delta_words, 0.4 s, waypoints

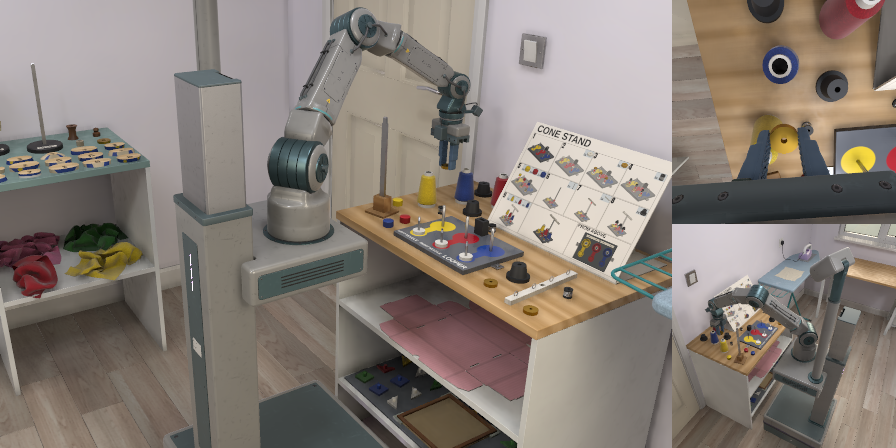R 322 635 1938, -1 100 0, 54 0 -84, 29. Base. Camera 1524, 0 39 92, 100 -1 0

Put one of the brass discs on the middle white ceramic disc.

R left 26 down 6 near 155 tipaway 0 close 29 B500500500
